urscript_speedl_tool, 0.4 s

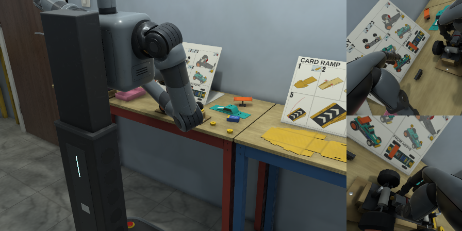R -5 611 1524, 9 100 -1, 78 -7 62, 8, tips 16 28 123, 25 61 125, 6 45 63, -14 42 56. L -168 523 1664, 0 100 2, -92 1 -40, 96, tips 19 27 116, 31 -128 111, 6 -133 117, -21 -134 106. Base. Camera 673, -2 41 91, 100 4 0

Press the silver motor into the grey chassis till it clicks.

speedl(in_tool([0.002, -0.001, 0.026, 0.03, 0.17, 0.01]), a=5) # right
rq_move(255) # right
set_thumb([0.000, 0.000, 0.000]) # right
set_index([0.000, 0.000, 0.000]) # right
set_middle([0.000, 0.000, 0.000]) # right
set_ring([0.000, 0.000, 0.000]) # right
speedl(in_tool([0.000, 0.000, 0.000, 0.00, 0.00, 0.00]), a=5) # left
rq_move(0) # left
set_thumb([0.000, 0.000, 0.000]) # left
set_index([0.000, 0.000, 0.000]) # left
set_middle([0.000, 0.000, 0.000]) # left
set_ring([0.000, 0.000, 0.000]) # left
set_base([0.000, 0.000, 0.000])
